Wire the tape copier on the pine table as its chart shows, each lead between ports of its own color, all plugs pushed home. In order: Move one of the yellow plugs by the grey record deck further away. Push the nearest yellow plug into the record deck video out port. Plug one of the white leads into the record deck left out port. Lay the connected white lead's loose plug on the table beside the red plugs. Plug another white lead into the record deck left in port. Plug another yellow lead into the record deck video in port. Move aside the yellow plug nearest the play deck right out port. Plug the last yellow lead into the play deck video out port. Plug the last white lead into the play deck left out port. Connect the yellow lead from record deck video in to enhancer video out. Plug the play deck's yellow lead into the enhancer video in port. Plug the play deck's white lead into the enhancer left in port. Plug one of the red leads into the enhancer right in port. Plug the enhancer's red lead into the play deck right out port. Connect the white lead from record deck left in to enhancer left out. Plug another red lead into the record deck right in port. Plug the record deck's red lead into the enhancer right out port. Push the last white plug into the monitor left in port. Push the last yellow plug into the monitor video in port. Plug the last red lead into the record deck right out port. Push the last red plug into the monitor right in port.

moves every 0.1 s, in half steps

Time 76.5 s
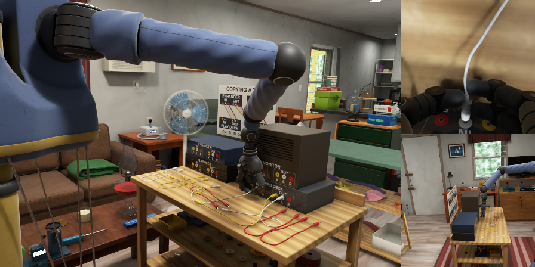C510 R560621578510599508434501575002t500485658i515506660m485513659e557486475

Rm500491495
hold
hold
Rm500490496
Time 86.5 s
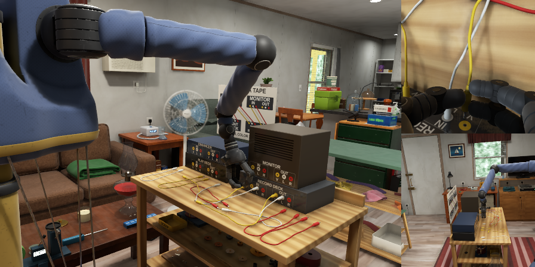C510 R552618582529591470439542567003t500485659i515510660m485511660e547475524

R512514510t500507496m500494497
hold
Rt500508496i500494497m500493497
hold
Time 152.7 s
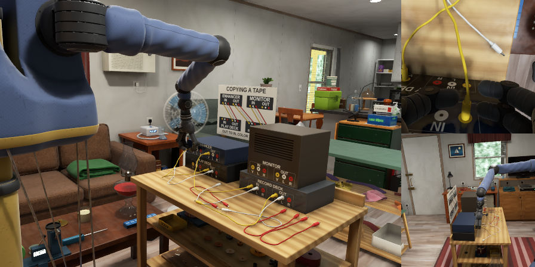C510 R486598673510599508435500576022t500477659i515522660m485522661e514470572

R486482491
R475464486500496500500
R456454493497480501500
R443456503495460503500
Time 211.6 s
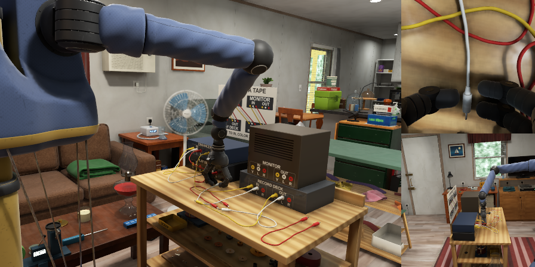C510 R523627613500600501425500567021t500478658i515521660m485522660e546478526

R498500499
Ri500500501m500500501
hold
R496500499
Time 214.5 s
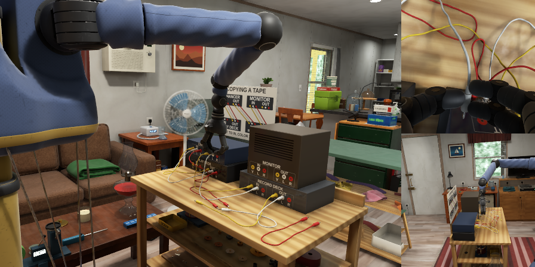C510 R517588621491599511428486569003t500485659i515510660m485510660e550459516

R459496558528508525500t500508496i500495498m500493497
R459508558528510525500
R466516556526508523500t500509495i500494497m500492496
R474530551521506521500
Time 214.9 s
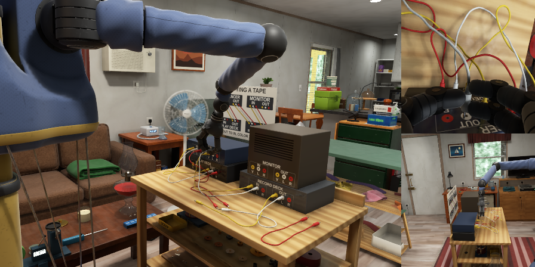C510 R509590634476593528437463568003t500485659i515510660m485510661e552468510

R489538536510502516500
R502538521501498509500e495524517
R505524510e496508513
hold
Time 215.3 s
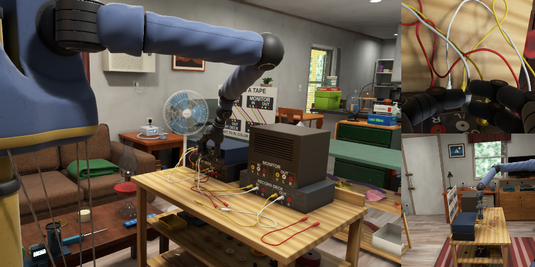C510 R510596638470591529439458567003t500485659i515510660m485510661e551475512

hold
hold
hold
hold
hold
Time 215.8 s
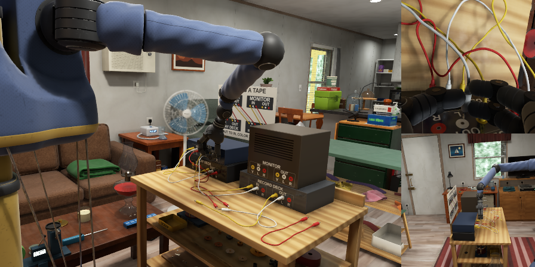C510 R510596638470591530439458567003t500485659i515510660m485510661e551475512

hold
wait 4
R499502502502502501500
R501502503503504499500
R505500504
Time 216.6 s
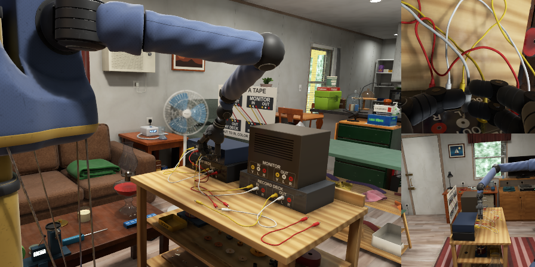C510 R510596638471591531440457567003t500485659i515510660m485510661e551475511

R506498506501502498500
R505500506503502497500
R503500503507504492500
R503498503507506490500
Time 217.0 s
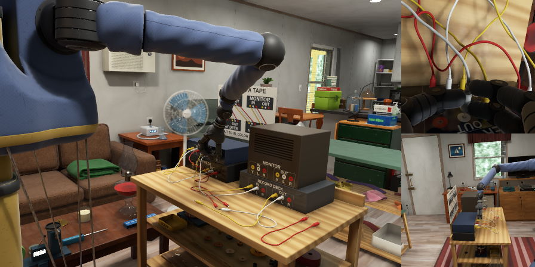C510 R512596639474591534440458568002t500485659i515509660m485511661e552475510

R505498506506506494500
R508498507504502495500
R506498506
hold
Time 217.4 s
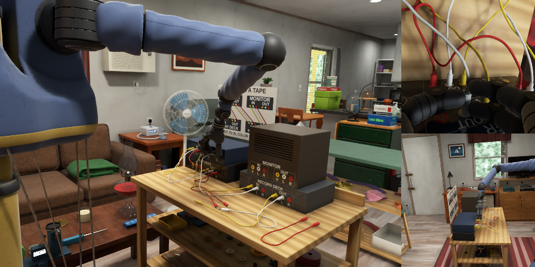C510 R513596640478591537439458568002t500485659i515509660m485511661e552476510

hold
R497498501t500506497i500496498m500494497
R496498499t500502499i500499499m500498499
R492502498503504499500t500499500i500501500m500501500
R489508496503506497500t500498500i500503500m500503500
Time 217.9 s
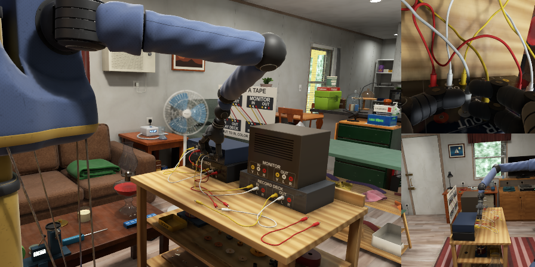C510 R513596640479590538440458568003t500485659i515510660m485511661e552476509

R487512494504506495500t500496500i500504500m500504500
R487512494504506495500t500495500i500506500m500505500
R490508497i500505500m500505499
Rt500500499
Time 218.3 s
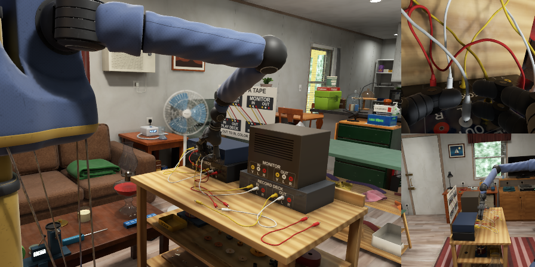C510 R511598639483590540441458569013t500480659i515514660m485516661e552478508

R498502499m500501499
Rt500507500i500495501m500495500
Rt500506500i500495500
Rt500505500i500495500m500495500
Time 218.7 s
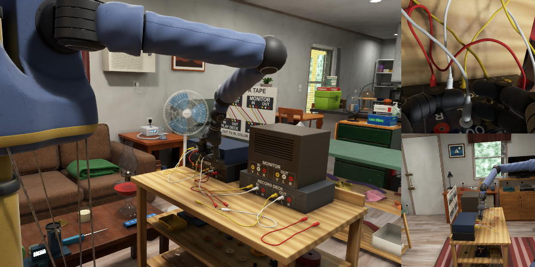C510 R511598639483590540441458569009t500484659i515514661m485516660e552478507

Rt500499500i500494500m500500499
Ri500495500m500500499
Rt500503498i500499499m500496498
Rt500509495i500496496m500492496
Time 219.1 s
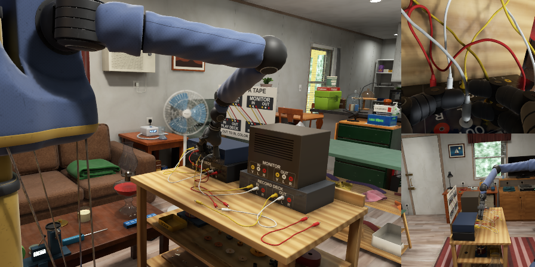C510 R511598639483590540441458569006t500484659i515509661m485515660e552478507

Rt500513493i500493495m500488495
Rt500513493i500492495m500488495
hold
R497500501i500493496
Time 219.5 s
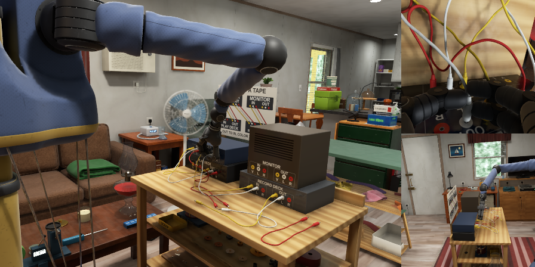C510 R511598639483590540441458569000t500488657i515507658m485514660e552478507

R499500502m500487494
R503500503i500493496
R508498507
R511496512
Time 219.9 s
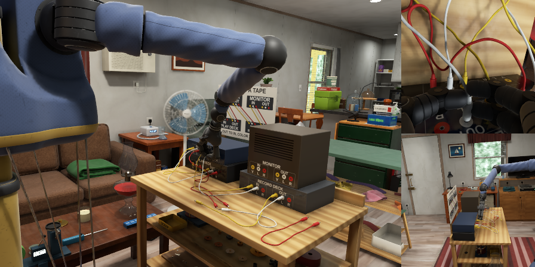C510 R511598639483590540441458569000t500488657i515506658m485514660e552478508

R514498515
R515498513e500490508
R510498509
hold
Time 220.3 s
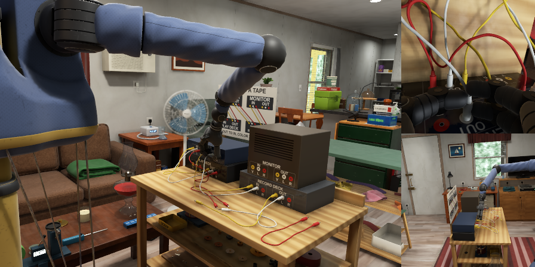C510 R512598640483590540441458569000t500488657i515506658m485514661e552477509

hold
hold
R501498503
R496496499
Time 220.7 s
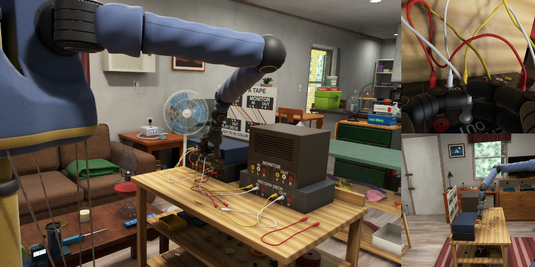C510 R512598640484590541441458569000t500488658i515506658m485514661e552477508

R494498498t500506495i500498498m500492495
Rt500497500i500508501m500501498
Rt500490502i500514502m500507499
Rt500490502i500514502m500508500
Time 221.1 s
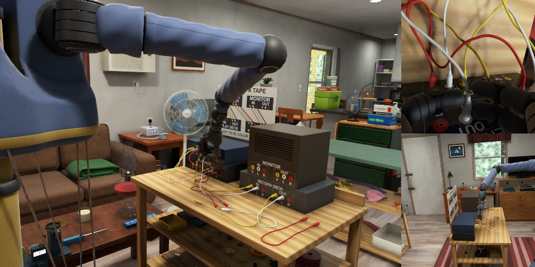C510 R512598640484590540441458569013t500482658i515516659m485517659e552477508

Rt500492501i500509501
Rt500497500
Ri500501500m500501500
hold
R496500499i500499500
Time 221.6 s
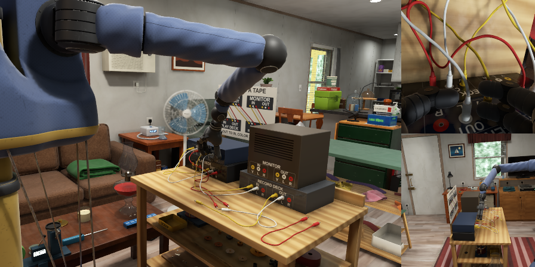C510 R512598640483590540441458569023t500477659i515522660m485522660e552477508

R495498496
R493484483
R489468467501502498500
R495458442499510497500
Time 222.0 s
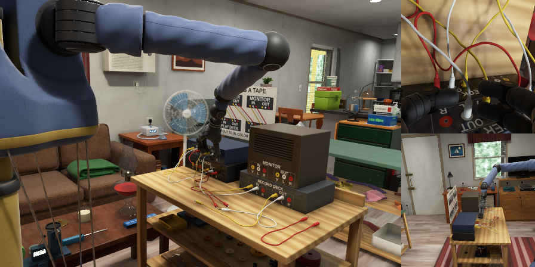C510 R511593635485590541442459570022t500477659i515521660m485522660e553475504

R503460421494522498500
R511472411488538498500e513468445
R515486410482552497500
R516496415480560496500
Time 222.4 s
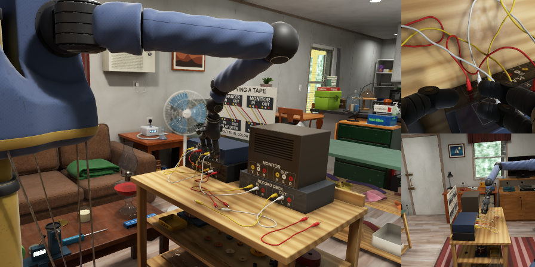C510 R514588618496593537462465585022t500477659i515521660m485522660e556470493

R515500417480564498500m500499500e502482492
R515502417479564502500e503480499
R517500417478564504500
R519500418479564506500
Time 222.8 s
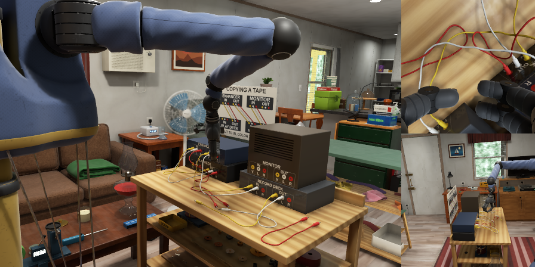C510 R518588600509597522505477597022t500477659i515521660m485521660e556467490

R517500417479564508500
R518502415480566511500
R520502416482566511500
R522502417485564514500
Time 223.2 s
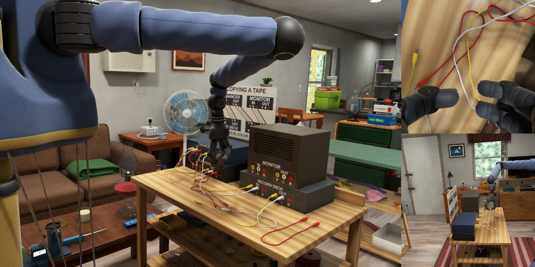C510 R523588579507600504556493582022t500477659i515521660m485521660e557468484

R519504418486564517500
R518524420489560515500
R518548428491552514500
R513576445495538511500
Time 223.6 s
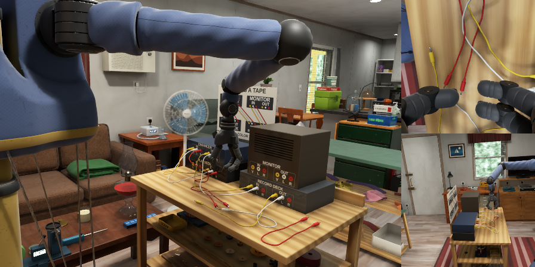C510 R527593565496600497583505556022t500477659i515521660m485521660e558472469

R507594463496522505500
R504600472499512504500e497524495
R505592478499510502500e497518495
R503570482502508501500e499522491
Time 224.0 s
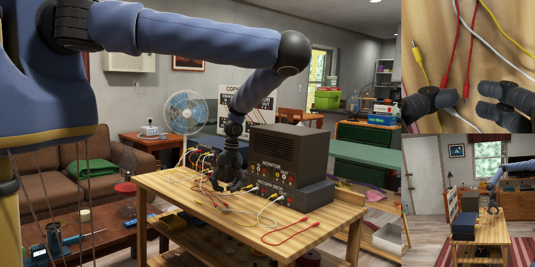C510 R529613558492600495589509544022t500477659i515521660m485521660e557480468

R500552485502506501500
R500524492
hold
hold
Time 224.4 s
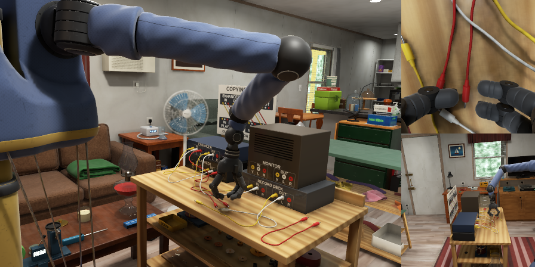C510 R529620556491600496590509542022t500477659i515521660m485521660e557483466

hold
hold
hold
R498504499
R498508499
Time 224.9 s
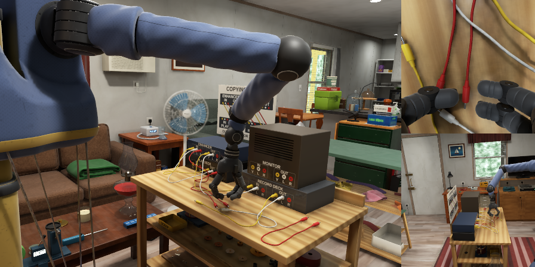C510 R529620556491600496590509542022t500477659i515521660m485521660e557483466

R498510499500502500500
R499512497
R499512497
R499512497
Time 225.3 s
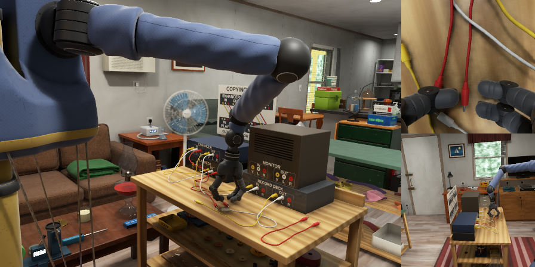C510 R530622556491600496591510541022t500477659i515521660m485521660e557484466

R498512499
R498512499
R498512499
R498510499
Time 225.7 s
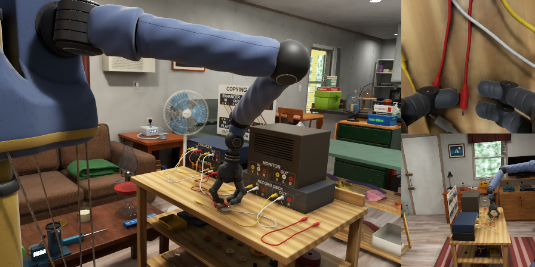C510 R530625556491600496591510541022t500477659i515521660m485521660e557486467

R498510499
R498512499
R498500499
Rm500501501
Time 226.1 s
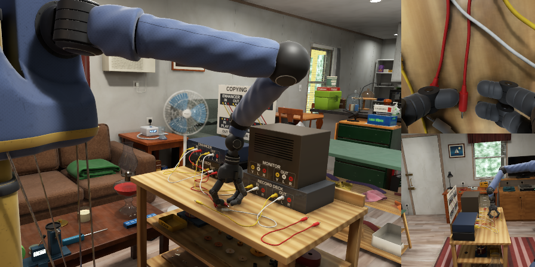C510 R530626556491600496591510541022t500477659i515521660m485521660e557486467

hold
hold
Rt500501500
hold
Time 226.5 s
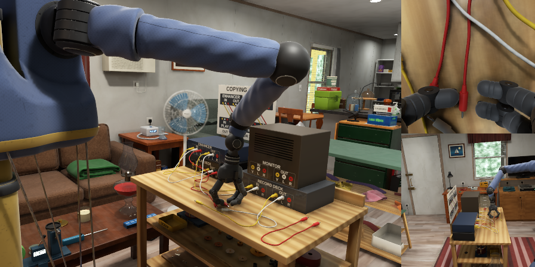C510 R530626556491600496591510541022t500477659i515521660m485521660e557486467

Rt500501500i500499500m500499500
Rt500505500i500495500m500495500
hold
Rt500504500i500495500m500495500
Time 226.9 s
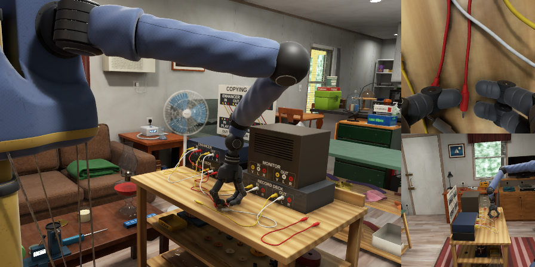C510 R530626556491600497591510541014t500481659i515517660m485517660e557486467

Rt500498500i500495500m500495500
Ri500495500m500495500
Ri500495500m500495500
Ri500495500m500495500
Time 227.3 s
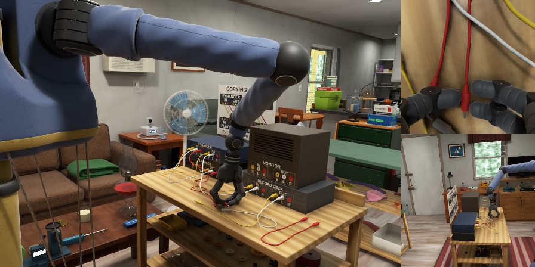C510 R530626556491600497591510541010t500479659i515512660m485512660e557487467

Ri500495500m500495500
Rt500504499i500499499m500499499
Rt500506499i500499499m500498499
Rt500506498i500499499
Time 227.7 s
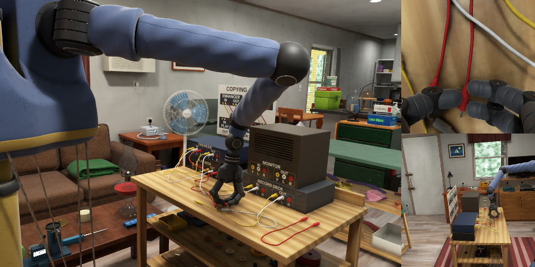C510 R530626556491600497591510541004t500482658i515508659m485509660e557486467

Rt500504499m500498499
Rm500497499
Ri500498500
Ri500498499
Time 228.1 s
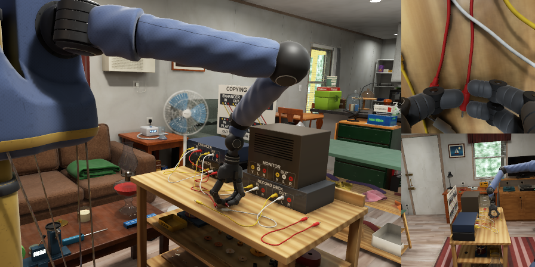C510 R530626556491600497591510541003t500483659i515508660m485509660e557486467

R497502501498500499500
hold
hold
hold
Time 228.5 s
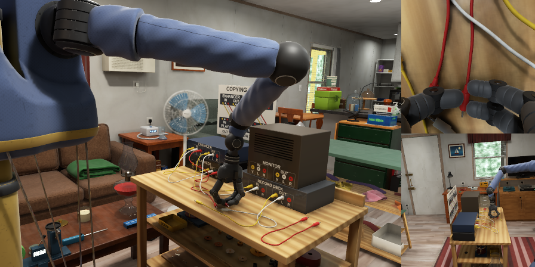C510 R530626556491600496591510541003t500483659i515508659m485509660e557486468

R498486499t500504498i500497499m500496498
R500468500500498500500t500505498
R507444504501492498500
R516432509501482496500m500495497
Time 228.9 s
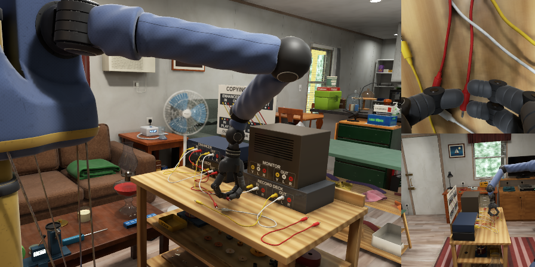C510 R531620556492600496590509543003t500483659i515508660m485509660e557483466

R523442513502462492500i500496498e504458501
R529462515504444489500e504464508
R531484516506438487500e503476505
R527496513505436489500e500486494
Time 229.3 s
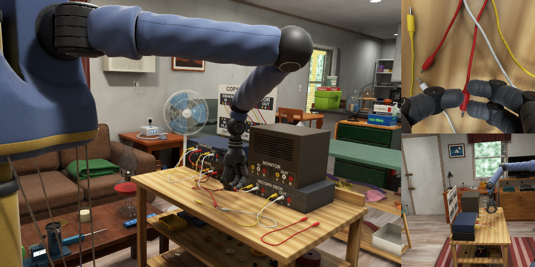C510 R537611559500600498569501572003t500483659i515508660m485509660e558477466

R527498513507436490500e499488483
R527500513509436490500e499488475
R527504508511438491500e499494464
R529500509513438491500e499494456
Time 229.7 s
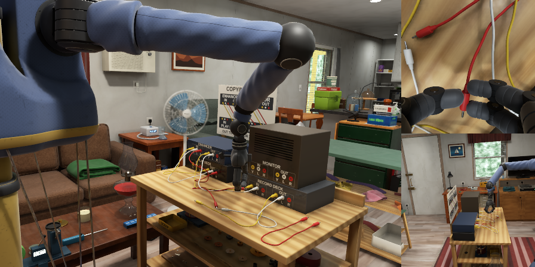C510 R545611562506600507522491597003t500483659i515508660m485509660e557475463

R528500511514436494500e498492451
R528502511513436498500e496498453
R532496512515438498500e495494455
R530502511515438500500e497494461
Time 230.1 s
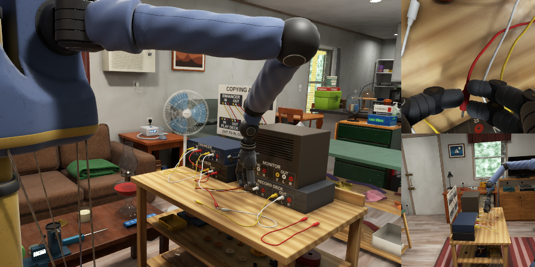C510 R551610565502598518481483597003t500483659i515508660m485509660e557473455

R528506511514436502500e497500470
R531504514514438502500e498498485
R536520518513448504500e500502508
R538540518510458503500
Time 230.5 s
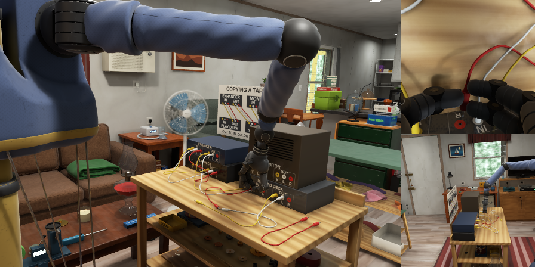C510 R559614569489596526440472575003t500483659i515508660m485509660e557474453

R533534521506476502500
R522532517502492501500
R512514510
hold
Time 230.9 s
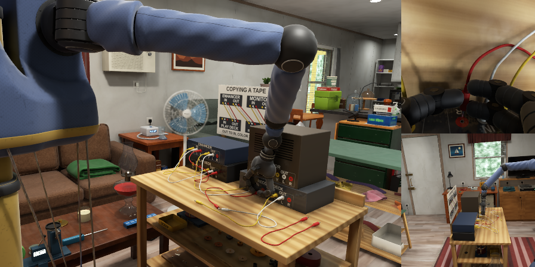C510 R563619572486595527435471570003t500483659i515508660m485509660e557477458

hold
hold
hold
hold
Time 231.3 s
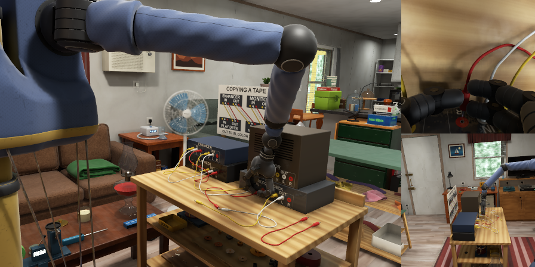C510 R563619572486595527435471570003t500483659i515508660m485509660e557477458

Rt500507496i500494496m500493496
Rt500509495i500493495m500492495
hold
Rt500511494i500492495m500491495
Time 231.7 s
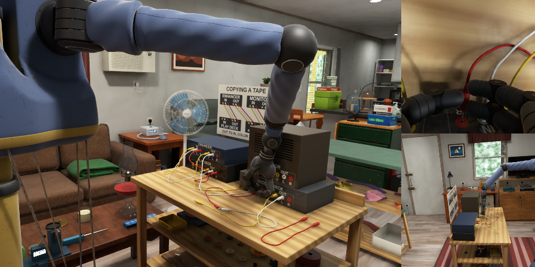C510 R563619572486595527435471570003t500483659i515508660m485509660e557477458

hold
hold
R499498502t500510495
R499496502
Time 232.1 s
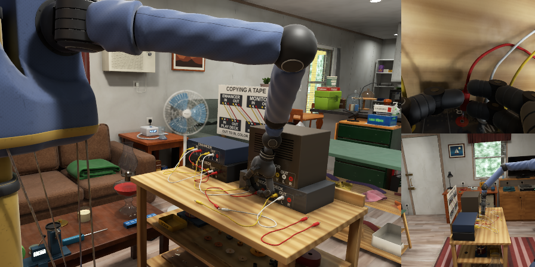C510 R563619572486595527435471570003t500483659i515508660m485509660e557477458

R501496503
R505498506
R506498506t500509496i500493496m500492496
R506498506501500498500
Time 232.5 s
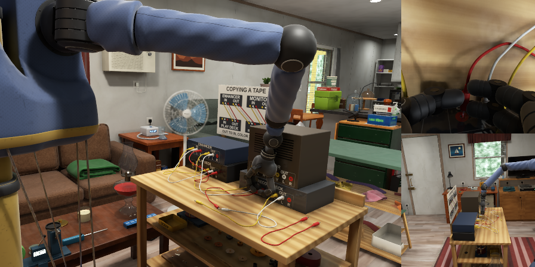C510 R565618573486595527435471570003t500483659i515508660m485509660e557477459

R505496504501502496500
R507494504
R507494504
R506496506
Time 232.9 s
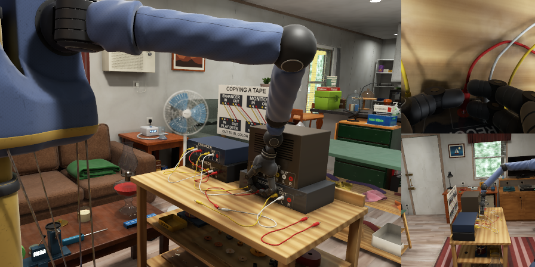C510 R566618574488595527435471570003t500483660i515508660m485509661e557477459

hold
hold
hold
R497498501t500504497i500496498m500496497
R496498499503500499500t500500499i500499500m500499500
